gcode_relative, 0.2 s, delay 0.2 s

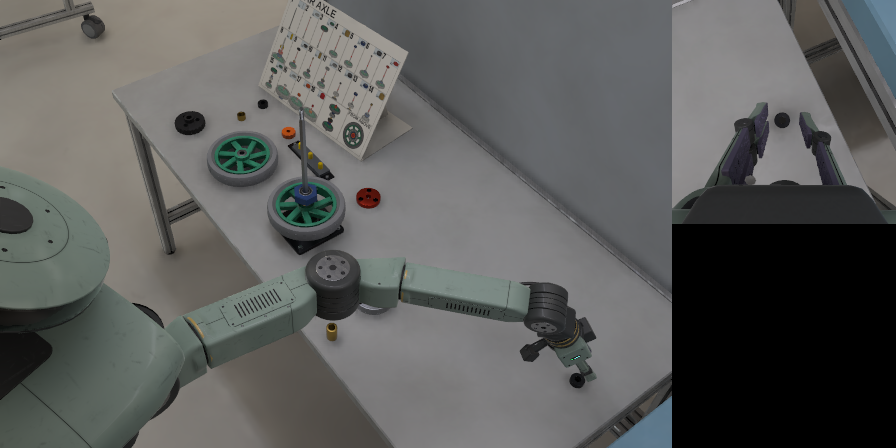R 824 -535 82, 37 -33 -87, -67 -74 0, 40. Base. Camera -62 -613 1334, 53 40 -75, 60 -80 0

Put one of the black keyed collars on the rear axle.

G91 G1 X1.8 Y0.2 Z-21.6 A0.0 B0.0 C0.3 S40.3
